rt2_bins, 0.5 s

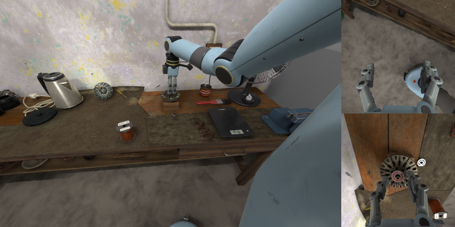R 522 -537 122, 8 0 -100, -78 62 -7, 48. L 490 247 161, 34 -18 -92, -41 -91 3, 104. Camera 126 -65 472, 49 -58 -65, -77 -64 0

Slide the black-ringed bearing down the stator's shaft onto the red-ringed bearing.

0 101 148 139 138 91 62 136 128 128 128 128 128 128 0
